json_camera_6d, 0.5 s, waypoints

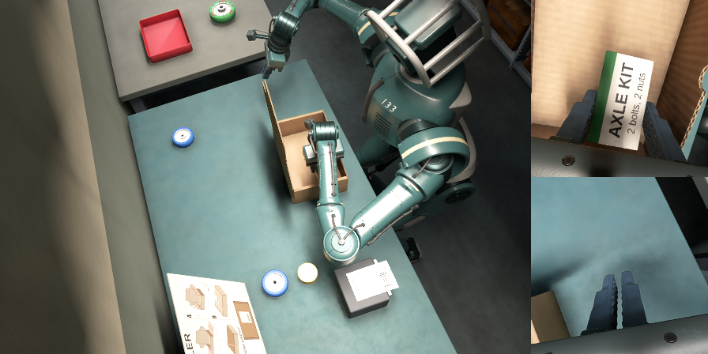R 1 -334 1503, -28 48 83, -8 -87 48, 7. L 173 -33 1421, 8 40 91, 97 -23 2, 49. Base. Camera 1290, -10 -48 -87
{"right": {"position": [0.001, -0.334, 1.503], "rotation": [-0.956, -0.069, -0.285, -0.081, -0.873, 0.480], "gripper": 0.007}, "left": {"position": [0.173, -0.033, 1.421], "rotation": [-0.222, -0.888, 0.403, 0.972, -0.234, 0.018], "gripper": 0.049}, "base": [0.000, 0.000, 0.000]}

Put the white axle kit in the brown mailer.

{"right": {"position": [0.001, -0.334, 1.503], "rotation": [-0.959, -0.066, -0.277, -0.081, -0.870, 0.486], "gripper": 0.008}, "left": {"position": [0.176, -0.020, 1.446], "rotation": [-0.226, -0.888, 0.400, 0.971, -0.236, 0.023], "gripper": 0.060}, "base": [0.000, 0.000, 0.000]}
